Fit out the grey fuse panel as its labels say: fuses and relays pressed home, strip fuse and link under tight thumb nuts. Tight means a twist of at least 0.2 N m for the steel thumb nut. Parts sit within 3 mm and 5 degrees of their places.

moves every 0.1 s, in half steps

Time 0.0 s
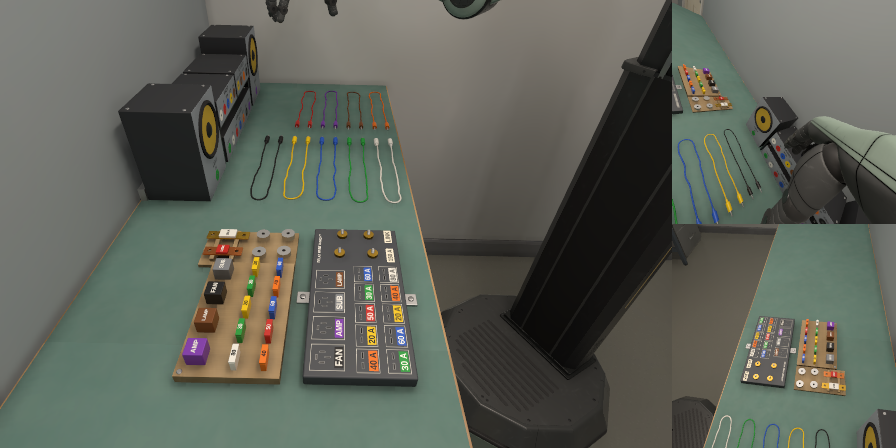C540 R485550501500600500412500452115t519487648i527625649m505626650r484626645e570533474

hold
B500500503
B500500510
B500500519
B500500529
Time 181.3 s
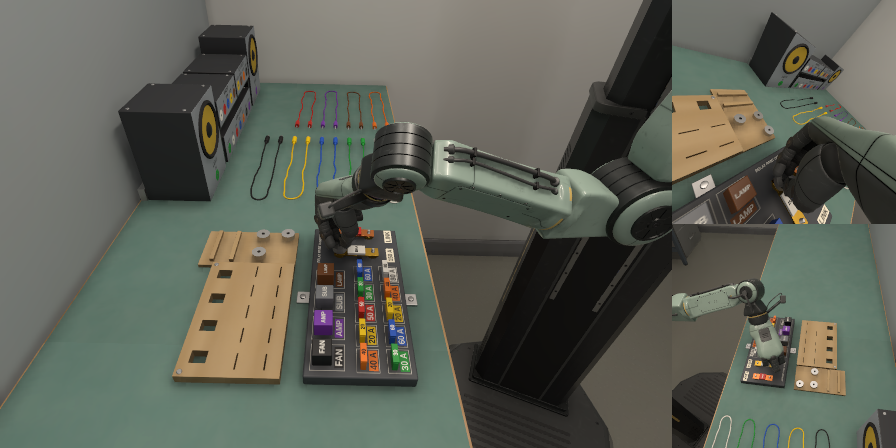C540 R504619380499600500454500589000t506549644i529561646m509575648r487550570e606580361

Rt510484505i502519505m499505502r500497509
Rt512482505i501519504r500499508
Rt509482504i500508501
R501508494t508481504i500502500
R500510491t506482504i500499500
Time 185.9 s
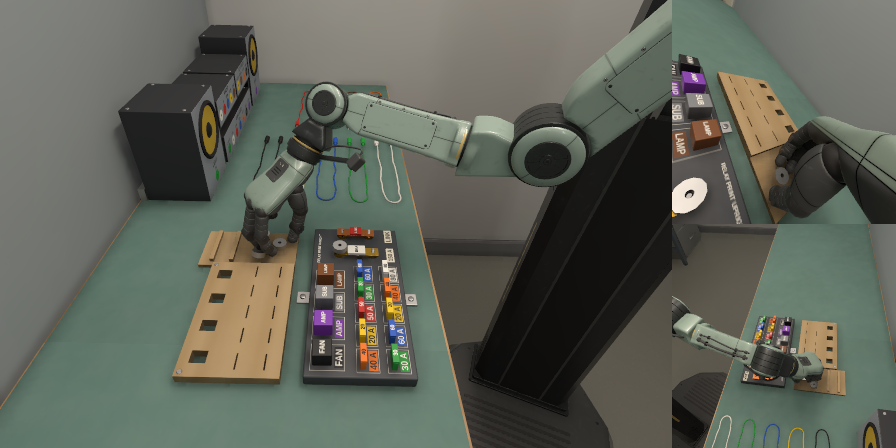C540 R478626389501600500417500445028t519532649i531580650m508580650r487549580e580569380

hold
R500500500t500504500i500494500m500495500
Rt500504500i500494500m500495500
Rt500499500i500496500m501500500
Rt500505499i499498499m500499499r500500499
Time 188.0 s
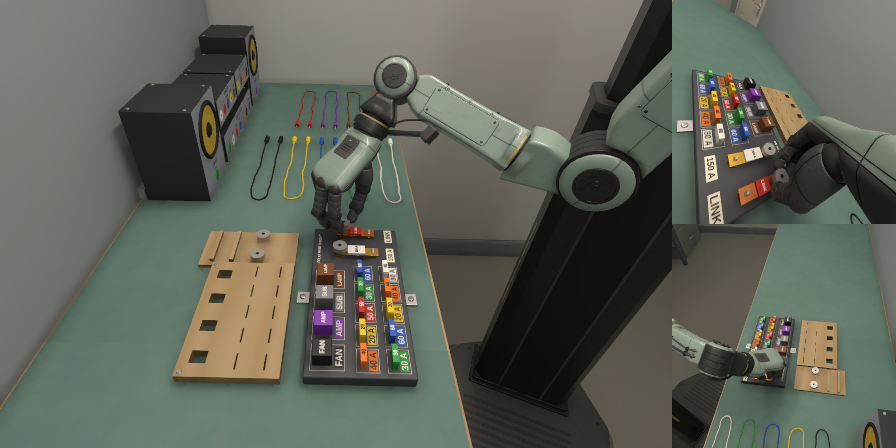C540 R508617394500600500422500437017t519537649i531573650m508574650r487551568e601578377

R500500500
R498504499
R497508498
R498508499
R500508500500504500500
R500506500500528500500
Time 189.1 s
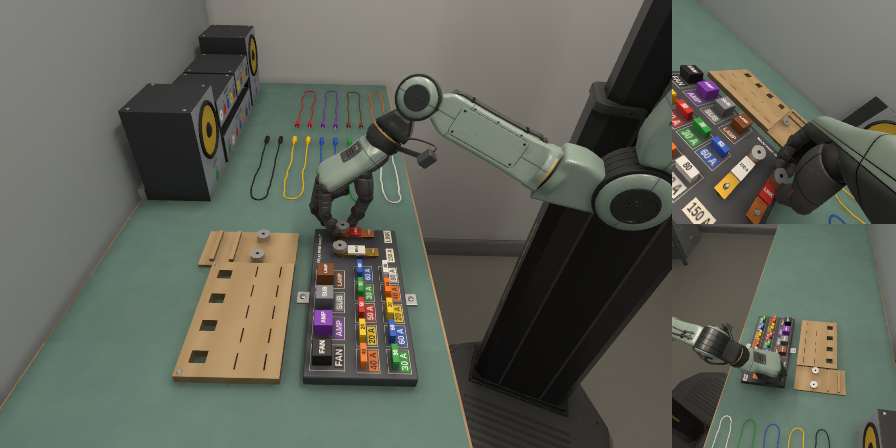C540 R507619394500600500401500490016t511538648i531573650m508572649r487551568e613581369

R502502497500564500500t513512497
R501502494500562500500
R501500494500562500500t517510498i498492497m500499500
R501498489500562500500t517509499i498490497m500498500
R500496488500564500500
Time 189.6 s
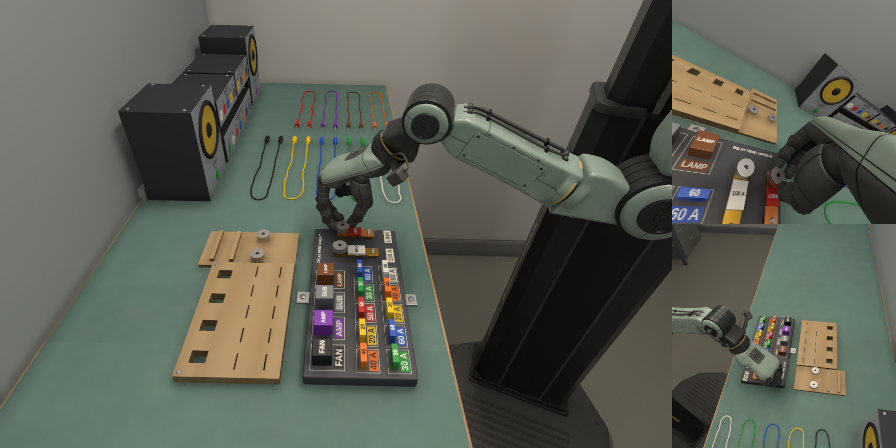C540 R508619395501600500411501546011t512541647i531574650m508570648r487551568e617582365

R497494489502552501500
R494496490502526501500
hold
hold
R493502492497500501500
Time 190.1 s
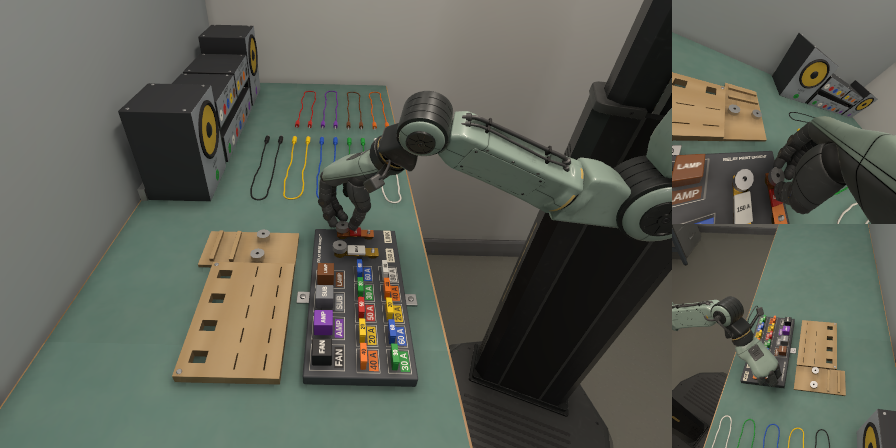C540 R508618395501600501425500566012t514540648i531575651m508569648r487551568e615582364

R493504492t511511497m500498499
R493504492t504504499i499496499m500499500
Rt500499500i500501500m500501500
hold
Rt502499500i500501500m500502500
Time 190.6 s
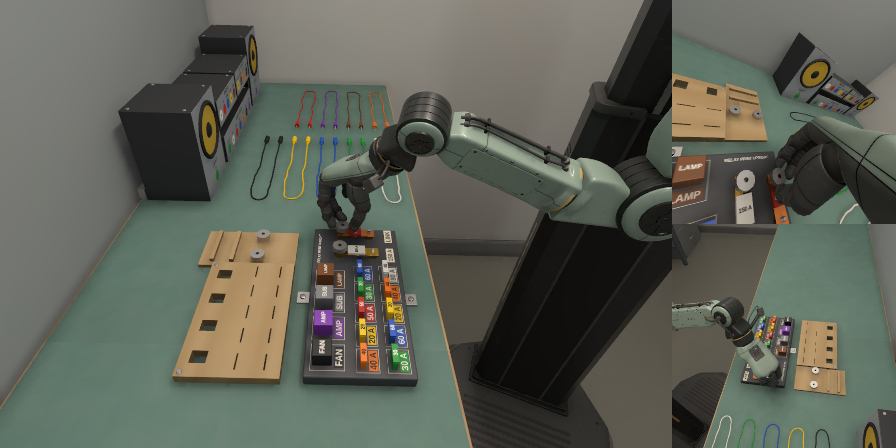C540 R507619395500600500425500566016t512538648i531576651m508569648r487551568e615582364

Ri500501500m500502500
Rt503498500i500503500m500503500
Rt504496501i500505500m500507501r500499503
Rt506496501i500503500m501508502r500499506
Rt505497501i500501499m501508502r500499506
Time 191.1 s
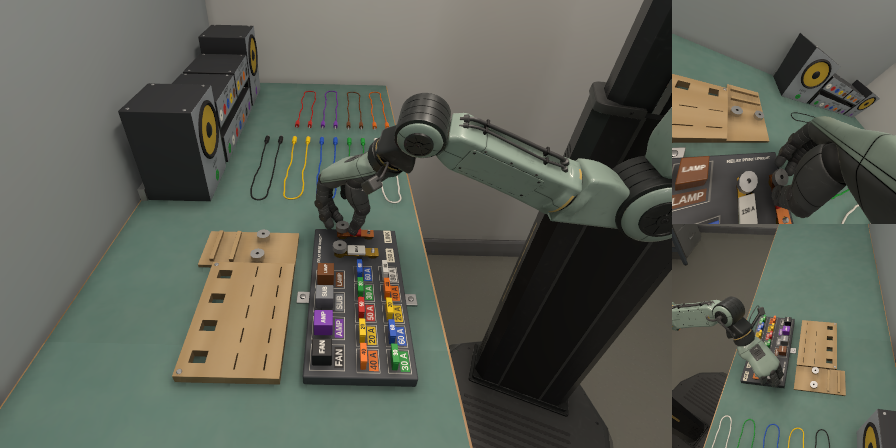C540 R507619394500600500425500566026t516533648i531580651m508577649r487550571e615582364

R502498501500496500500t503500500m500503501r500499507
R502492501500474500500r500499506
R502484501500452500500m500499500
R500482500500442500500t500504500i500497500m500497500r500499503
R500488500500438500500i500496500m500495500
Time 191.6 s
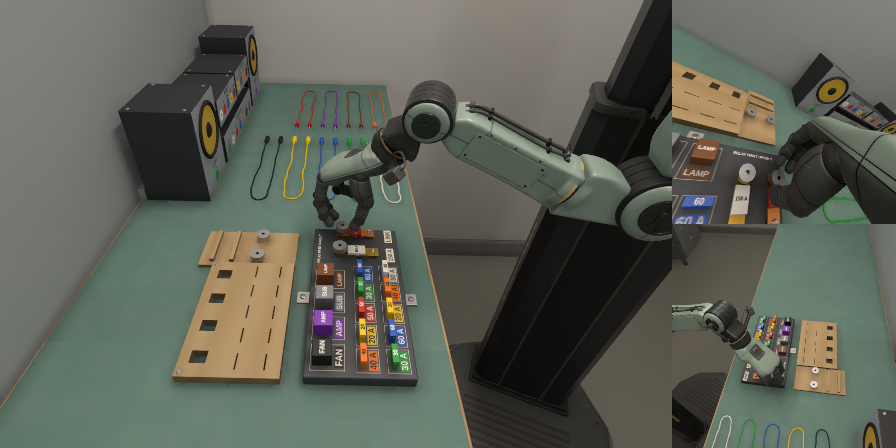C540 R507617394501600500411501545027t519533648i531579650m508580650r487549579e616582365

R499492502499438502500t500501500i500499500m500499500
R499494502499438502500t501509498i499496499m500496499r500500499
R500500500500436500500t500500501i500499500m500499500r500500499
R502504501500434500500t501505499i500497499m500497499
R501504503498436499500t500497501i500501501m500500501
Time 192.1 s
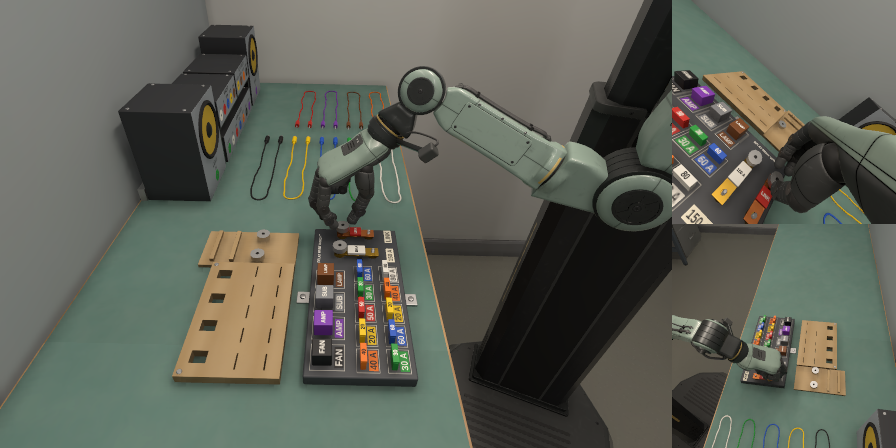C540 R507616394500600500402500480017t520539648i531575649m508575649r487548579e611581370

R494510515498458499500t500499500i500500501r500500501
R488516525
R482514499
R481506469
R510502450
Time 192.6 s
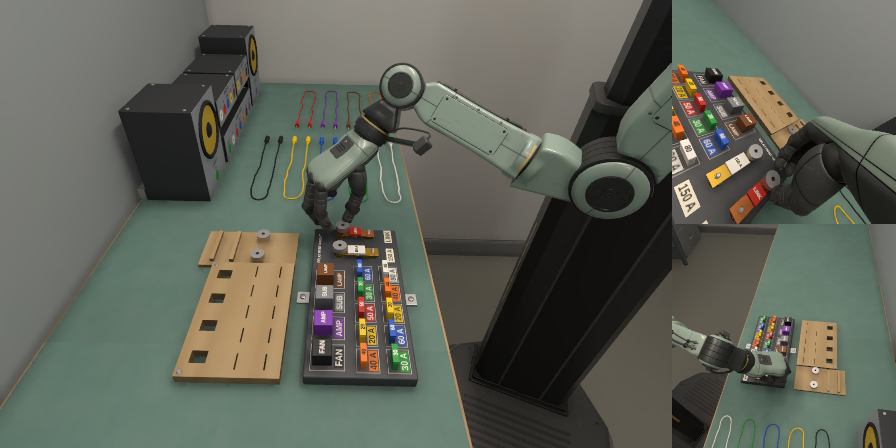C540 R504618395500600500407500463025t515531649i531575650m508575650r487548580e605579374

R543502448
R544504491t510512499
R527504543500500500500
R493506561t501501500i501498499
R459506557t499499500m499489496
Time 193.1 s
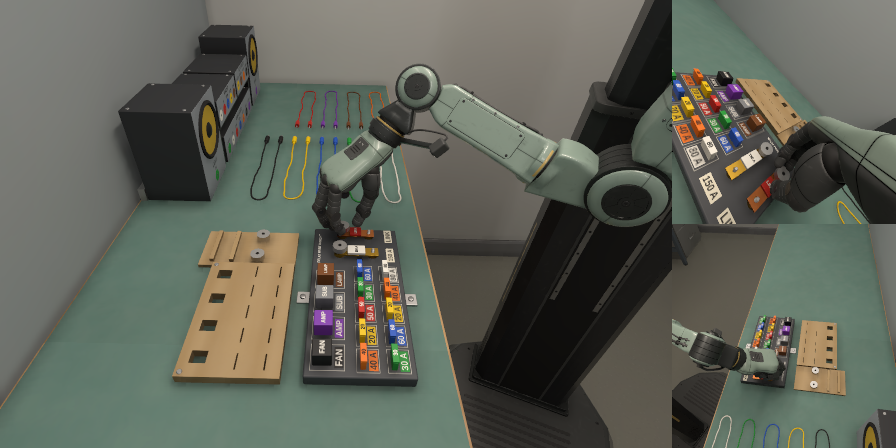C540 R509618395499600500408499462022t521539648i532580651m509582652r487548580e609580373

R456504512i498494498m499490496
R476502457t499499500i498493498m500498499
R517500434i499499500m500501501
R550498441
R549502486t513509500
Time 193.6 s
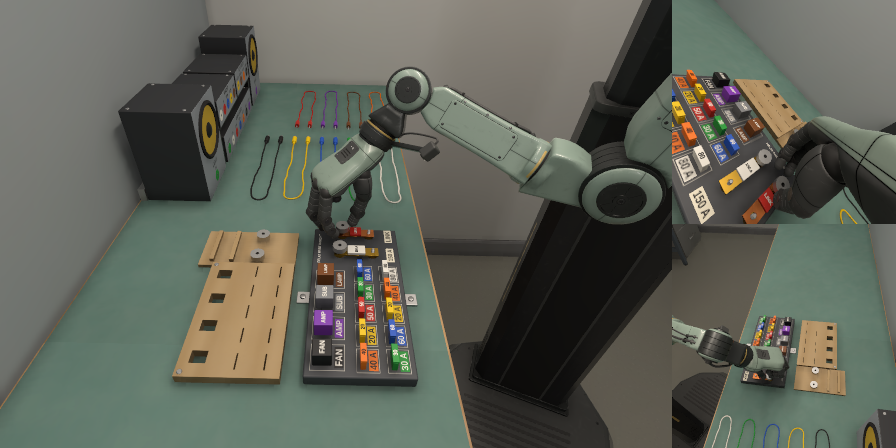C540 R508618390500600500407500462022t515533649i530574650m508574650r487548580e610581371

R524502543i501501500
R491504561t501501500
R460506558m499489497
R459506511t499499500i498495499m499491497
R476502457i498494499m500498499
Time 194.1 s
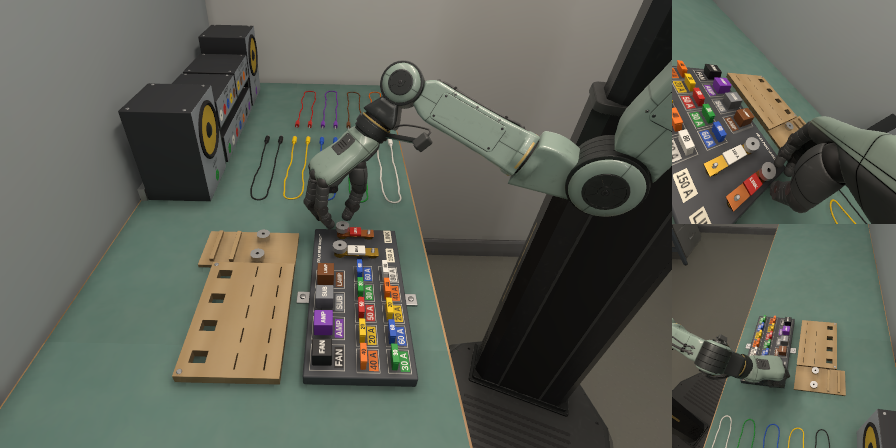C540 R504619398500600499407500462018t520538649i531576650m508574649r487548580e604579375

R514498434i500499500m500501500
R549500442m500502501
R550502489t512510500
R527504543t505507499
R491506561t501502500
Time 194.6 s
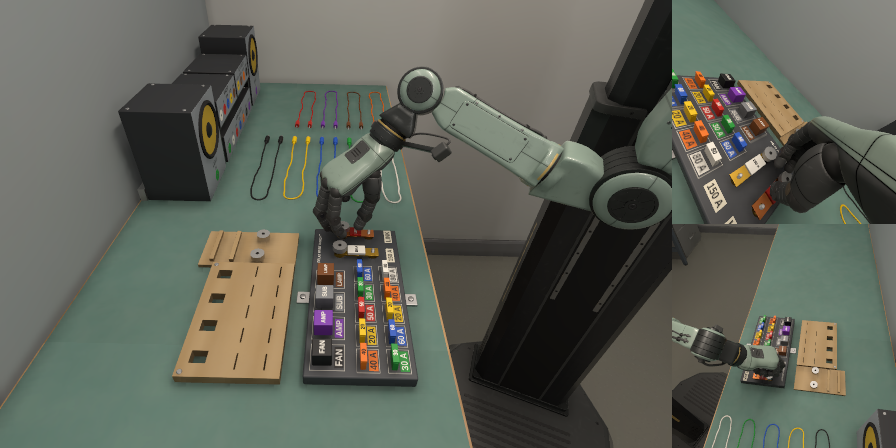C540 R510618393499600500407499462022t520538649i531575650m509584652r487548580e611581371

R460508558t499500500m499489497
R459506511t499499500i498495499m500492498
R476502457i498494499m500498500
R514498434i499499500m500501500
R549498442
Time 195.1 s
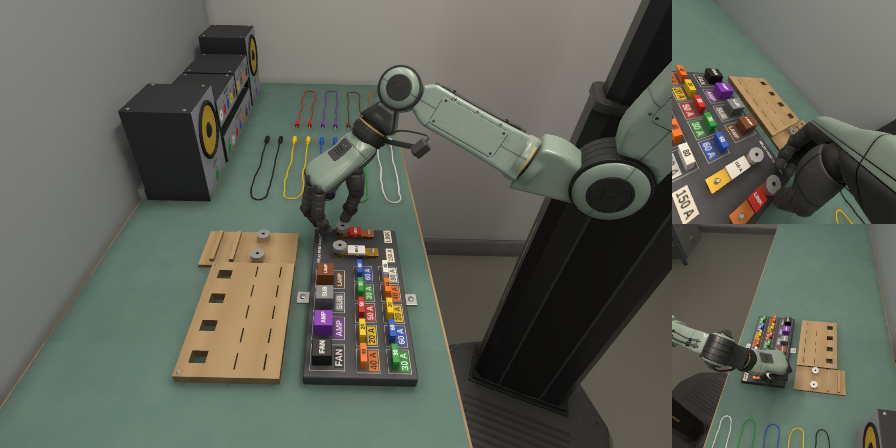C540 R504618393500600500407500462026t509529649i530574650m508574650r487548580e606580372

R550502489t513510499i500501500m500501500
R527504543t506507499i501501500
R491506557t501501500
R462510555m499490498
R468508537i499497500m499491498
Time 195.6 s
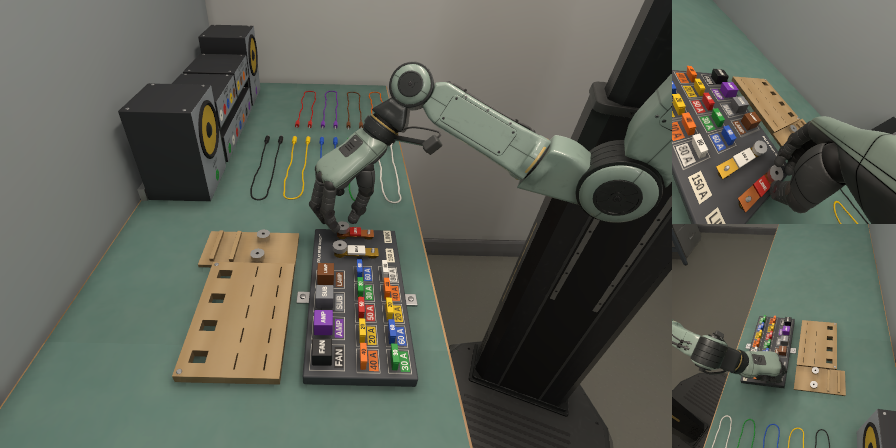C540 R506618398499600500408499462020t521538649i532579650m508576650r487548580e606580374

Rt499499500i499495499m500498499
Rt499500500i500498500m500501500
hold
Ri500501500
hold
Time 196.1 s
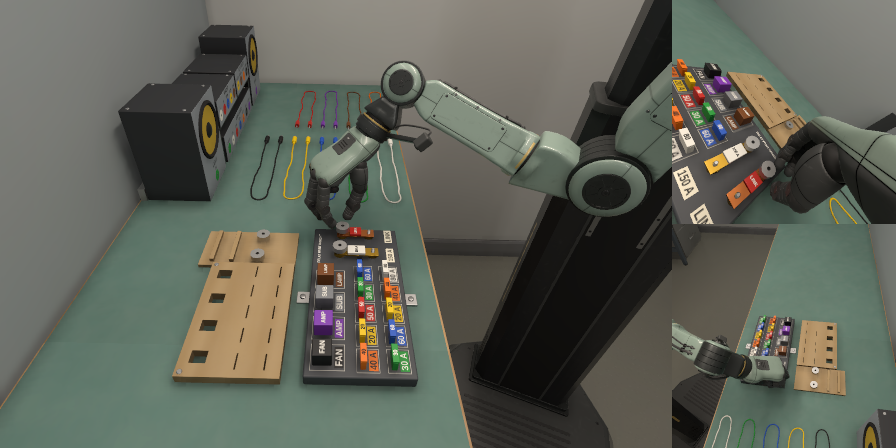C540 R505619400500600500407500463018t520538649i531574650m508574650r487548580e604579375

R495500488
R486500460
R498500442
R532500440
R549504466t511508499
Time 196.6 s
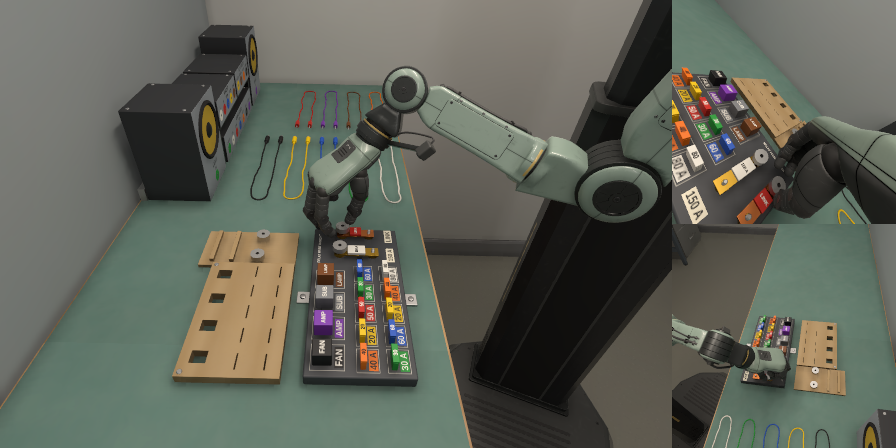C540 R506618391500600500407500462026t512529649i531575650m508575650r487548580e608580371

R538504519t510511499
R511506554t502503500i501498500
R474508566t499500500
R457508535m500490498
R466508483i498494499m500497499
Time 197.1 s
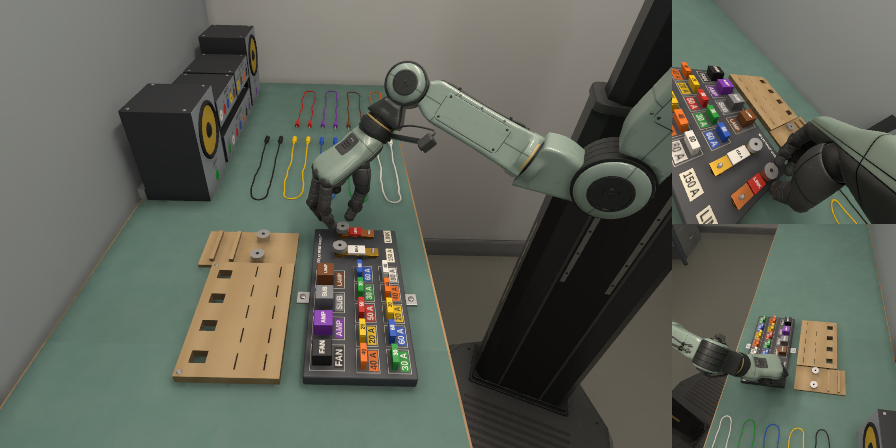C540 R505618399500600499407499462018t520538648i531576651m508575650r487548580e605579375

R494502441
R535498435m500501500
R554502461t510506500i500501500
R540506518t512510500i500501500
R511508554t503503500
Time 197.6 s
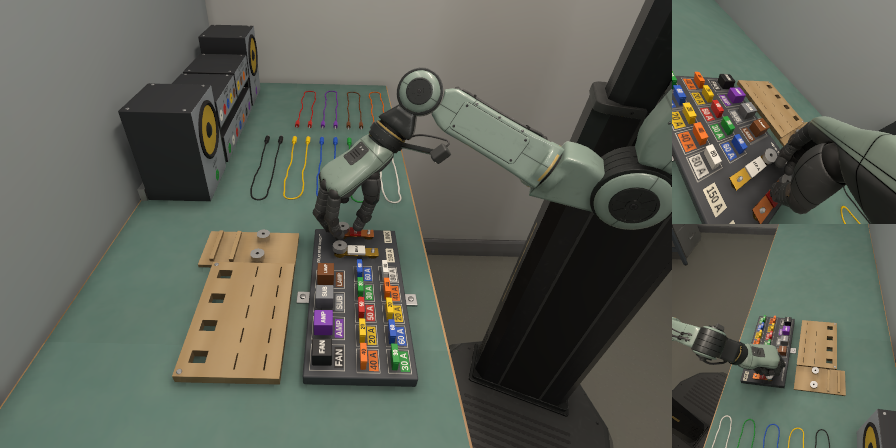C540 R510618391499600500407499462021t520538649i530576650m509580651r487548580e611581370

R473508565t499500500
R457510535m499491499
R466510483i499496499m500497500
R494504441m500499500
R534498436m500501500
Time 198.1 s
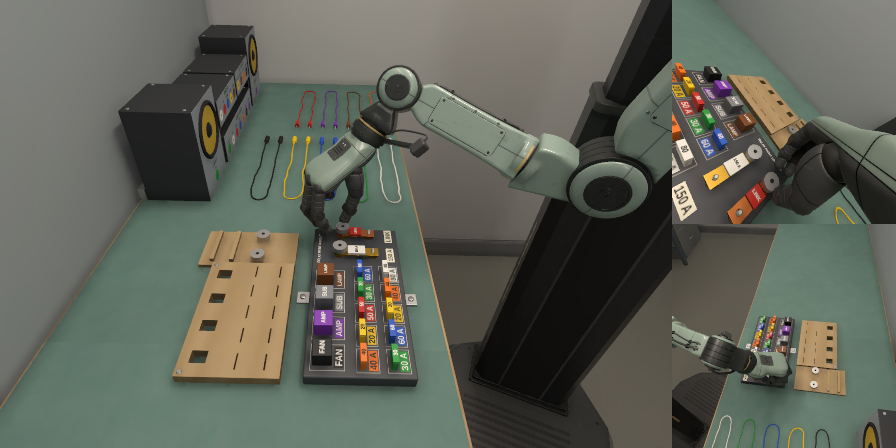C540 R503619394500600500407500462023t510532649i531575650m508574650r487548580e605580373

R553500463t511507500
R539502517t512511499
R511508554t503503500
R473508565t499500500
R458508538m499490497
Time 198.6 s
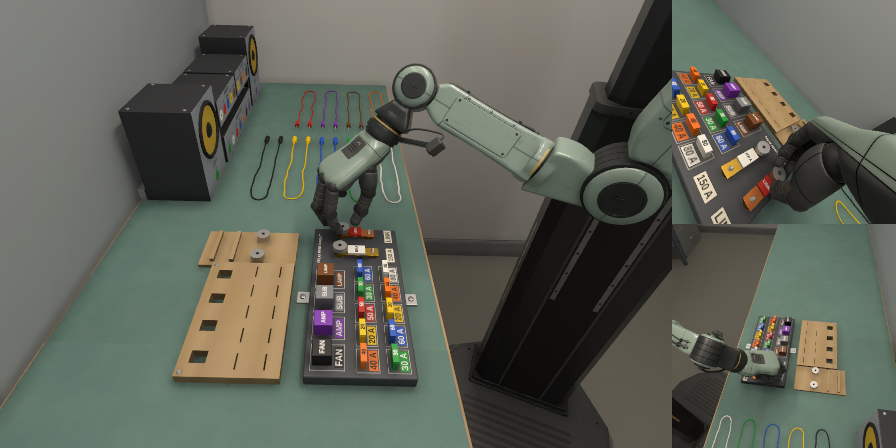C540 R507618397499600500408499462020t521538649i532579650m508577651r487548580e607580373

R465508485m500497499
R494502441
R534498436m500501500
R553500463t511506499
R539502517t512511499m500501500
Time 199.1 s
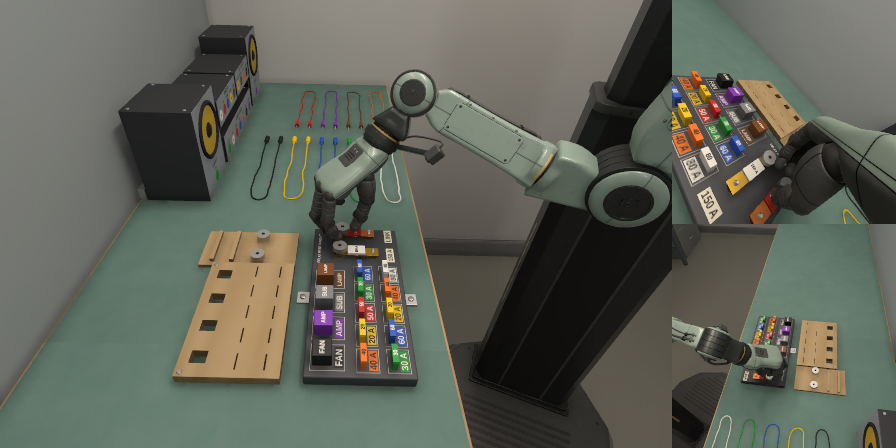C540 R508619390500600500407500462023t515533649i530575650m508574649r487548580e611581370

R511506554t503503499i501499500
R473508565t499500500m499494499
R456510537m499491498
R466510483m500497500
R494502441
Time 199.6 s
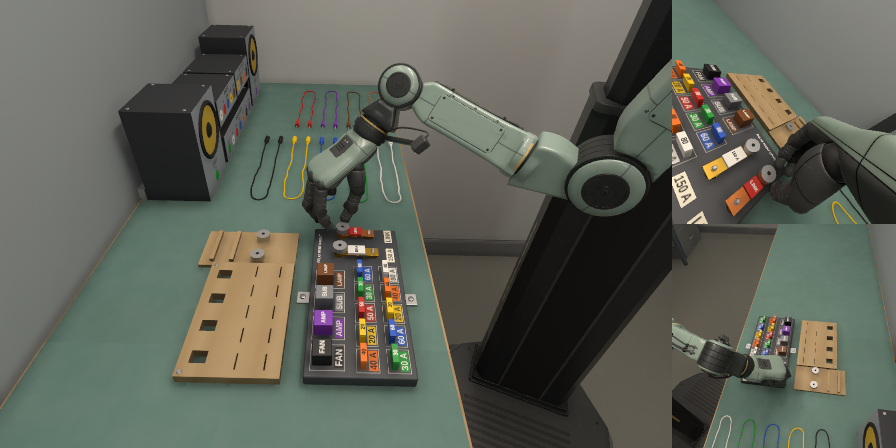C540 R503619397500600499407500462019t518536649i531575650m508574649r487548580e604579374

R534498436m500501500
R553502463t510507500m500501500
R540504518t512511500
R511506554t503503500
R473508565t499500500m499494499
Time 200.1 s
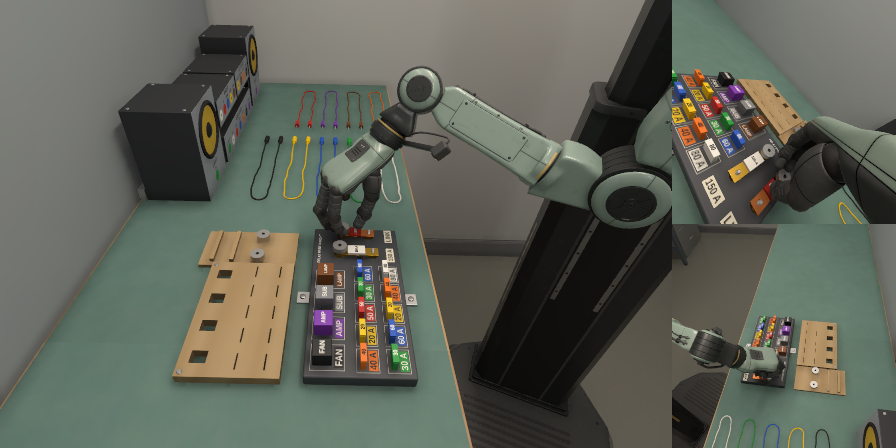C540 R509618394499600500407499462020t521539649i531575650m509582651r487548580e610581372

R457510535m499491498
R466510483t499499500m500497499
R494502441
R534498436m500501500
R553500463t511507499
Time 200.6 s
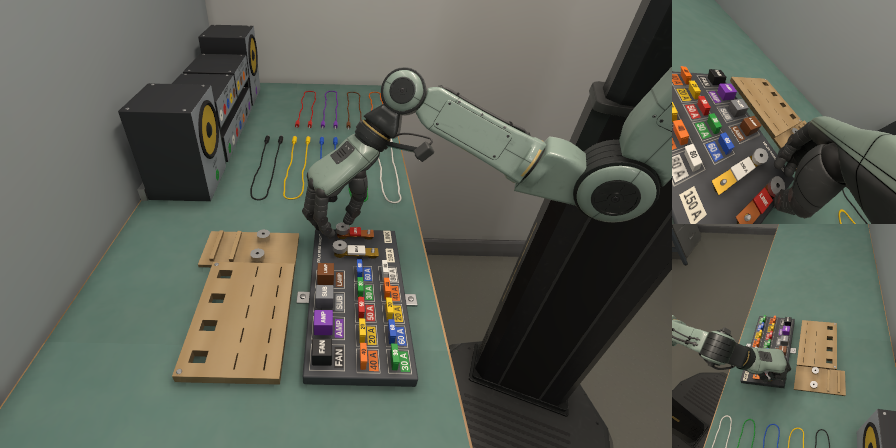C540 R506619391500600500407500462026t510529649i531575650m508574649r487548580e608580371

R540502518t512511499
R512508553t503503500
R475508557t499500500m499494499
R463510546m499491498
R476510526m500497499
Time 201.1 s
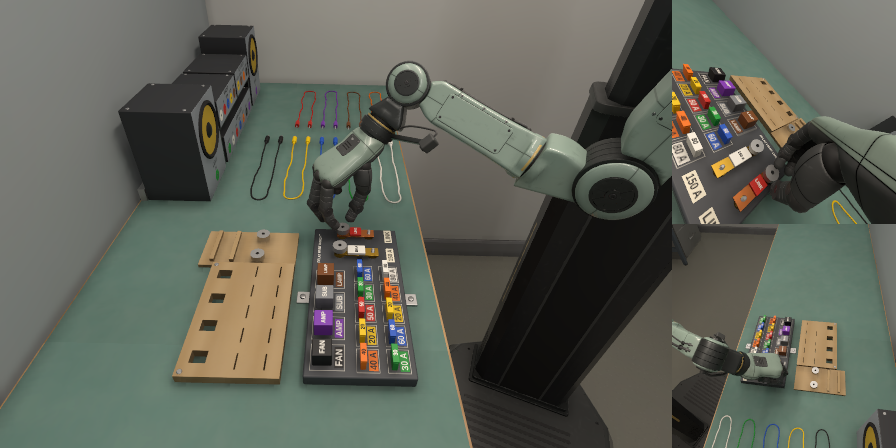C540 R506618399499600499407499462017t520538648i531575650m508575650r487548580e605579375

hold
Rm500501500
Rm500501501
hold
R498500499
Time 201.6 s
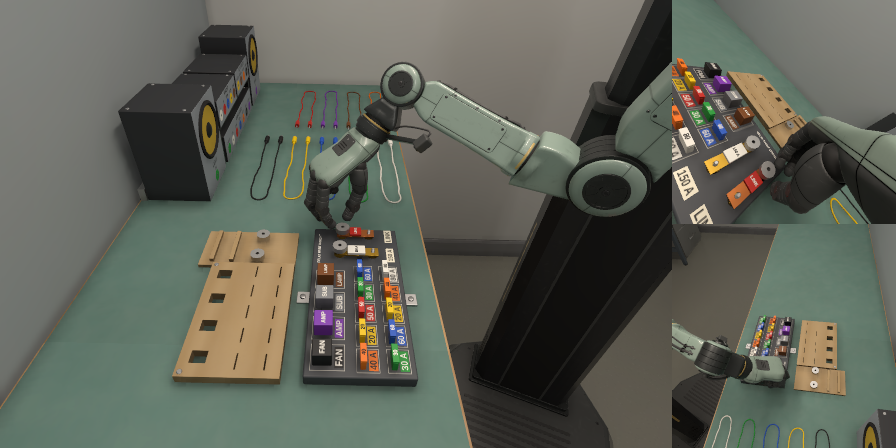C540 R505619400500600500407500462018t520538648i531575650m508575650r487548580e604579375

R490502476
R488500447
R516500440
R546502448
R550508489t513508500
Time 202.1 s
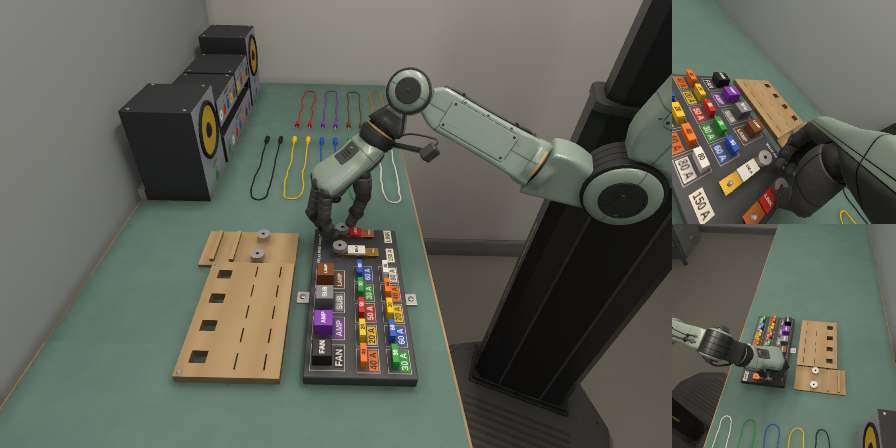C540 R508618390500600501407500462021t515535649i530575650m508575650r487548580e610581371

R528508541t507505500
R491508561t501501500
R459510560m499491498
R457510515t498499500m499493498
R474512460t499499500m500498499
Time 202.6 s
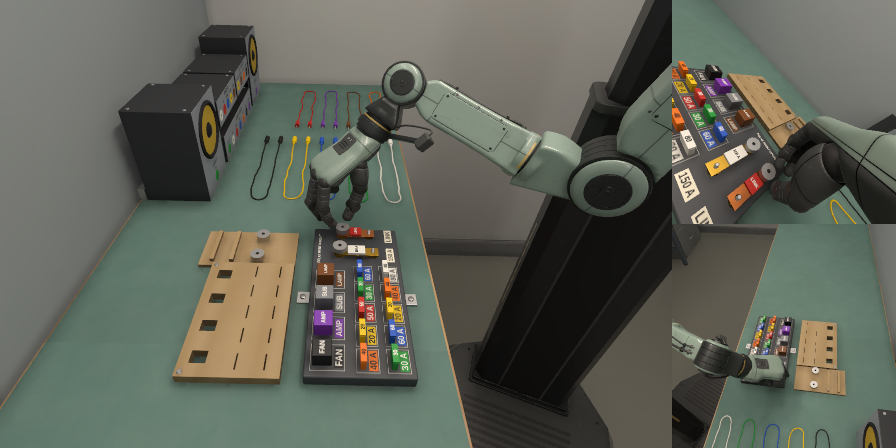C540 R504619398500600499407500462017t520538648i531574650m508574650r487548580e604579375

R511502435m500501500
R550500441
R554504487t514508500
R528506541
R491508561t501501500
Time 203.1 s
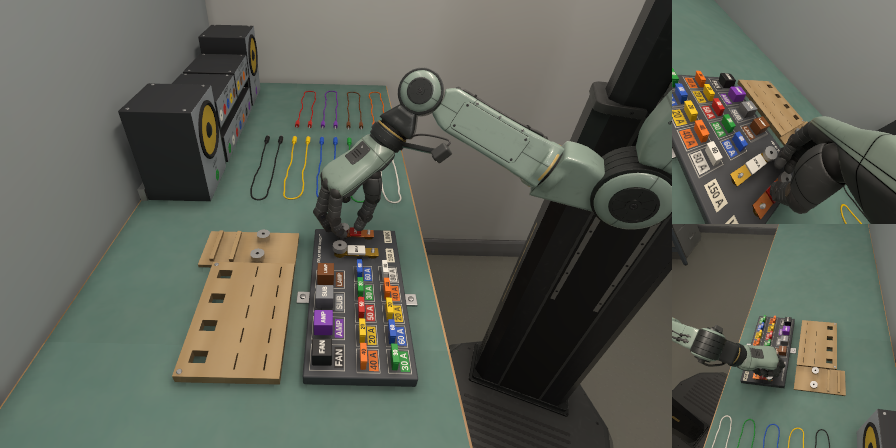C540 R510618392498600500407499462021t521538648i531575650m509582651r487548580e611581371

R459512557m499491499
R457512515m499493499
R473512462m500499500
R509502448
R539498463500498500500t505504499i500502500m500503500
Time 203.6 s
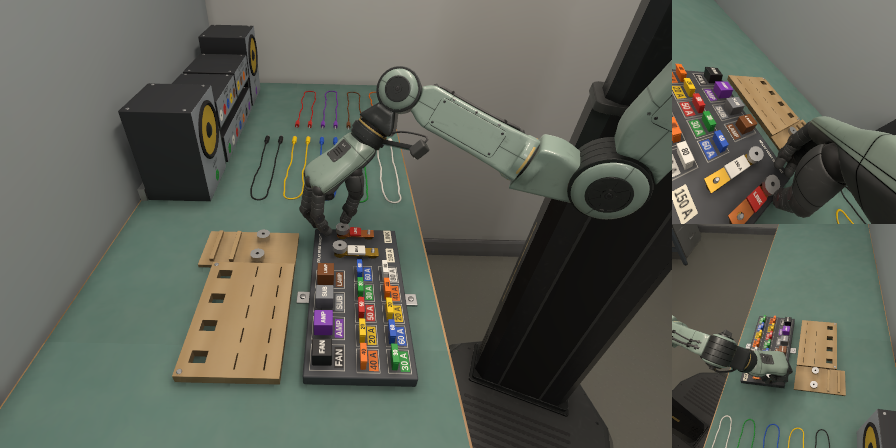C540 R504619394500600500407500462024t509531649i531574650m508574650r487548580e606580373

R534500489498486499500t512503500i500505500m500505500
R505496516500470500500t509502499
R492498523500462500500t503499500m500502500
R494502515498462499500t499499500m500501500
R500504504498476499500
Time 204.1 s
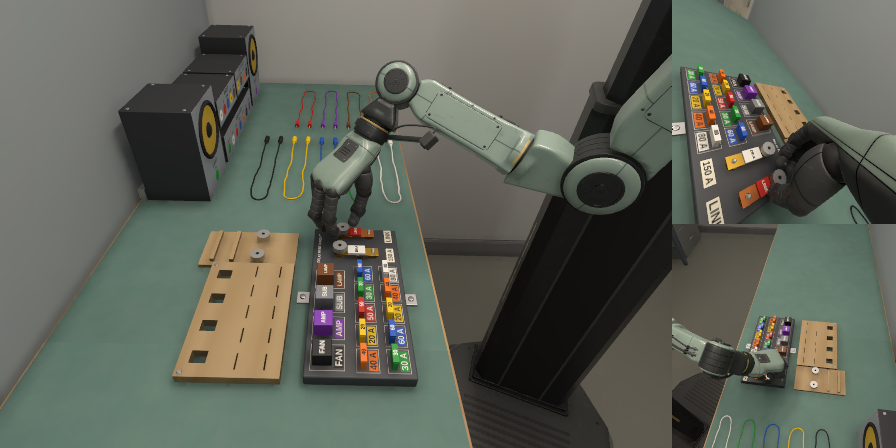C540 R507619394500600500420500439026t522534648i531579650m508579650r487548580e602578376

R503502499t498500500i500499500m500498500
R502502497t499504500i500495500m500495500
Rm500495500
Rt500504500i500495500m500494500
Rt500499500i500495500m500500499
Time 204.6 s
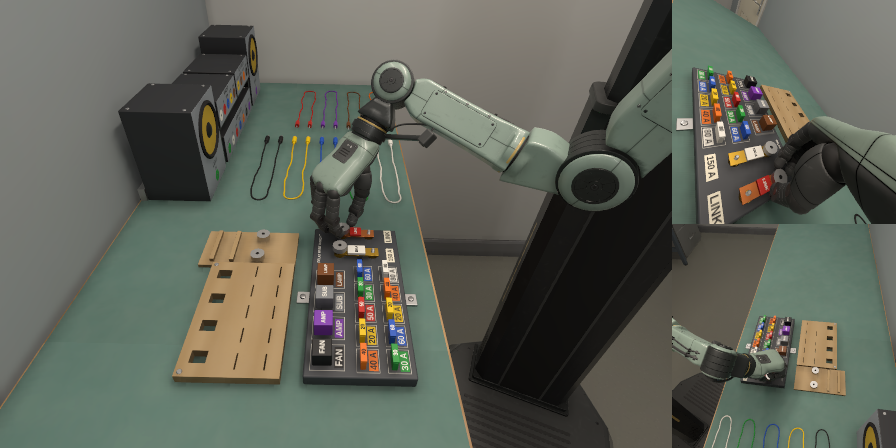C540 R507619394501600500423500437020t520536649i531575650m508575650r487548580e601578377

Rt500506498i499497499m500497498r500500499
Rt501522493i498490496m499490495r500500497
Rt502530489i498487495m499486494r500500496
R501500503500502500500r500500496
R499500502500520500500t503531488i497485495m500485494r500500496
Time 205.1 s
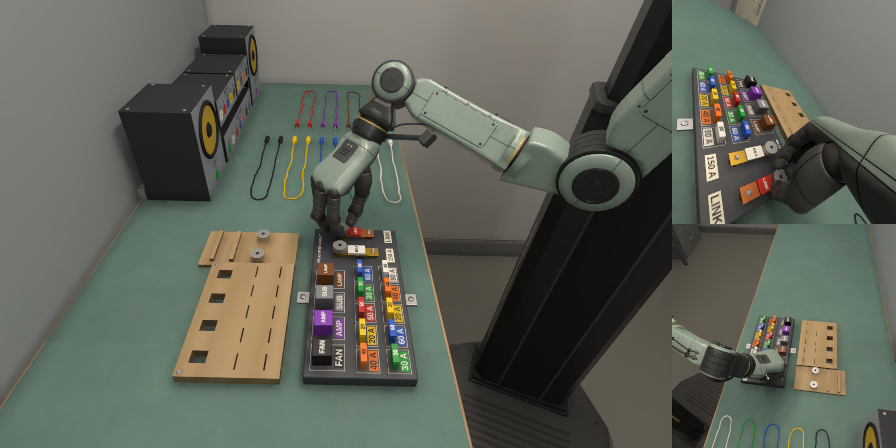C540 R507619394501600500422500437015t520539648i531573649m508574649r487548577e601578377

R500500500500540500500t503533486i497483494m499483492r500500497
R500504500502552501500t503534485i496482493m499482491r500500497
R500508500502554501500t504529486i497487494r500501497
R502508501500554500500r500501497
R501508503500554500500t507529485m500483491r500501497
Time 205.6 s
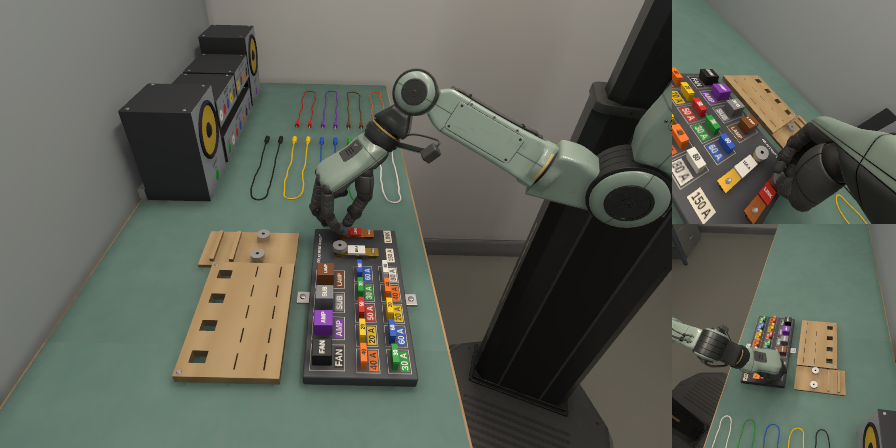C540 R507618393500600499403500477003t515547646i530566647m507572649r487549571e611581370

R500508504501554498500r500501497
R502508505501554498500
R503508504501554498500
R503508504501554498500t509529486r500502499
R503508504501556498500
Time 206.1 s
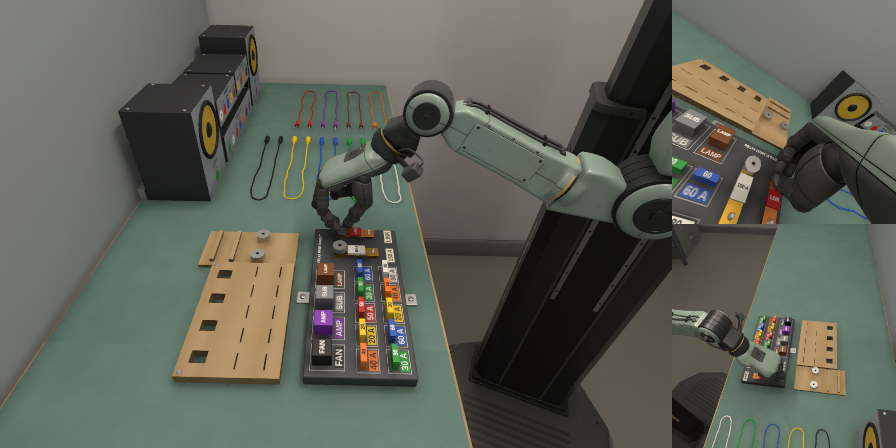C540 R507618393500600499403500525003t513547645i530566647m509573649r487551568e617582366

R504508505501556498500
R504508505501556498500
R506506506501552498500
R508506507501536498500
R507506508
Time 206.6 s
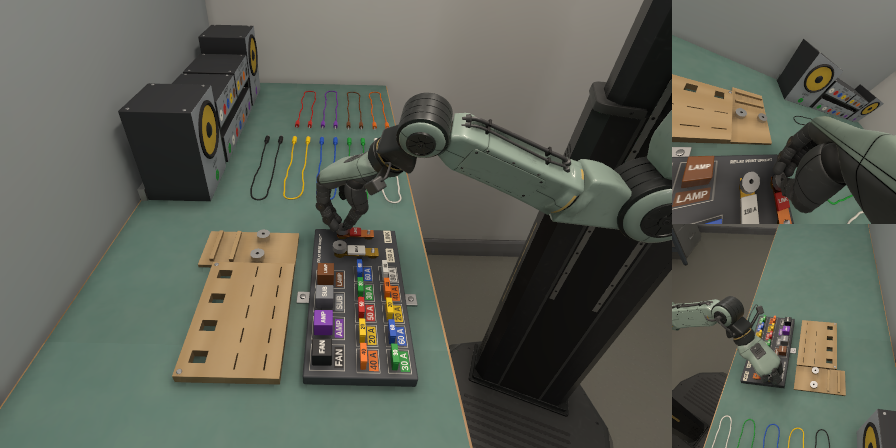C540 R506619393499600500423499564001t508548644i530564646m509574648r487552567e616582364

hold
hold
Rt515525490i499494497m498483493
Rt513511497i500501500m498491497r500498505
Rt512493503i501511503m499501500r500497508
R508506507t510485504i501516503m499506501r500498507
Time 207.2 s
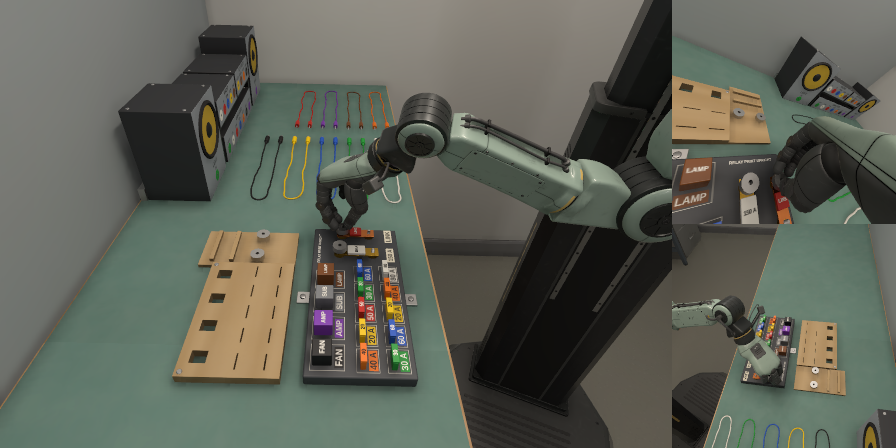C540 R506618393499600500424500565002t511548645i530565647m508574649r487550572e615582364

Rt510483504i502517503m500506501r500499507
Rt508482504i500511502r500499505
Rt506482504i499502501
R503510495t504486503
R500494496t499499500i500498500
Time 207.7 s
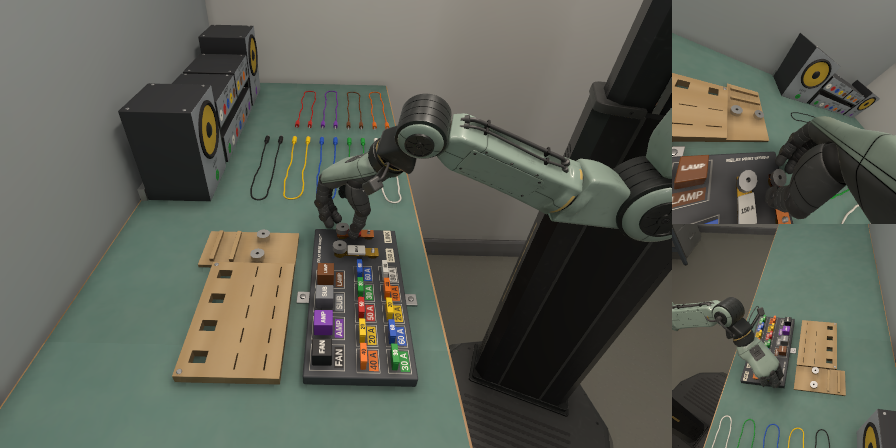C540 R507619394500600500424500565034t523527650i530580650m508580650r487548579e616582364

R500478500t497505499
R491468500500498500500i500501500m500501500
R472468493500492500500
R448472482500480500500t499501500
R425482474498466499500
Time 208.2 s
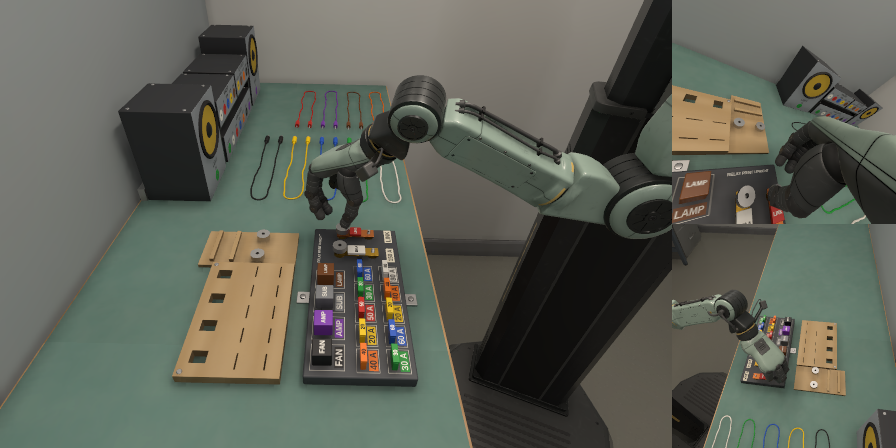C540 R501612392500600500420500560030t520531649i531581650m508581650r487548579e609581365

R413492471500454500500
R410500472500446500500
R413508471499446502500
R415514472499450502500
R426524477499458502500
